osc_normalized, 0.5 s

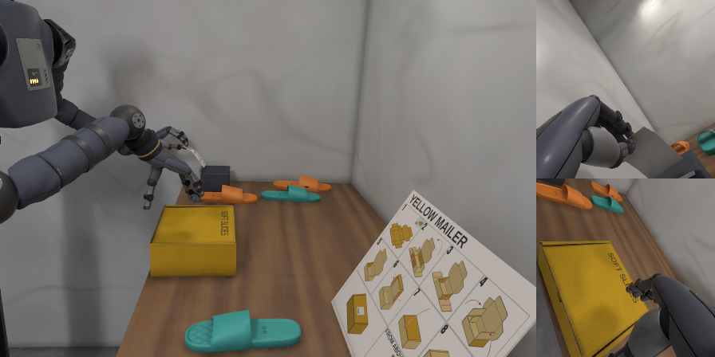R 443 -91 178, 0 0 -100, 80 60 0, 96, tips 15 -12 123, 21 105 124, 4 106 125, -12 106 122, -28 104 102. L 390 579 166, 90 2 -43, -43 -1 -90, 0, tips 15 -42 123, 21 -53 125, 4 -53 125, -12 -49 121, -28 -51 110. Base. Camera 606 -1104 529, 6 96 -28, 100 -5 4

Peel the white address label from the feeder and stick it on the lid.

[0.000, 0.000, 0.000, 0.000, 0.000, 0.000, -1.00, 0.000, 0.000, 0.000, 0.000, 0.000, 0.000, 0.000, 0.000, 0.000, 0.000, 0.000, 0.000, 0.000, 0.000, 0.000, -0.047, 0.003, 0.191, 0.000, 0.000, 0.000, 0.99, 0.000, 0.000, 0.000, 0.000, 0.000, 0.000, 0.000, 0.000, 0.000, 0.000, 0.000, 0.000, 0.000, 0.000, 0.000, 0.000, 0.000, 0.000]
